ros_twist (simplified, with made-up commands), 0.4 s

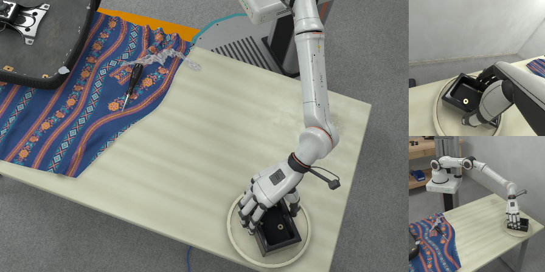R 429 794 60, 2 29 -96, 100 -5 1, 114, tips 23 1 178, 30 137 179, 6 136 178, -18 136 172, -39 137 151. Camera 899 1139 1563, -24 -39 -89, -91 42 6

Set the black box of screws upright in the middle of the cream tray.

twist: {linear: {x: -0.001, y: 0.001, z: -0.001}, angular: {x: 0.01, y: 0.02, z: 0.00}}
gripper: {position: 0.128}
thumb: {thumb_x: -0.005, thumb_y: -0.020, thumb_z: -0.002}
index: {index_x: 0.000, index_y: 0.005, index_z: 0.000}
middle: {middle_x: 0.000, middle_y: 0.010, middle_z: 0.000}
ring: {ring_x: 0.000, ring_y: 0.013, ring_z: 0.000}
little: {little_x: 0.000, little_y: 0.011, little_z: -0.007}
